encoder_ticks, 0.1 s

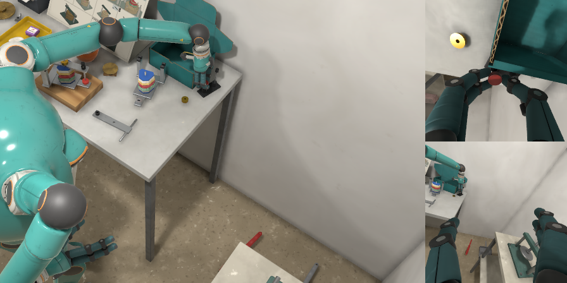R joints 168 65 74 144 -132 -115 -131, 155 -370 347, 90 42 -9, 40 -76 52, 126, tips 0 -75 146, 12 74 147, -12 74 147. L joints 85 41 -62 43 -96 78 67, 668 256 60, 15 -11 -98, 64 77 1, 15, tips 0 16 146, 12 -17 147, -12 -14 146. Torso joints 474. Base. Camera 143 -971 1629, 25 51 -83, 95 -31 10
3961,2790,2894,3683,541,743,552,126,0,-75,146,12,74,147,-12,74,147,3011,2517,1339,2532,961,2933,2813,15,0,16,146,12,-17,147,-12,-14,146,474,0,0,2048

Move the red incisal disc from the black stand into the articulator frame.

3961,2790,2894,3682,541,743,552,126,0,-75,146,12,74,147,-12,74,147,3004,2534,1338,2582,958,2936,2846,0,0,6,142,12,-8,144,-12,-7,144,474,0,0,2048
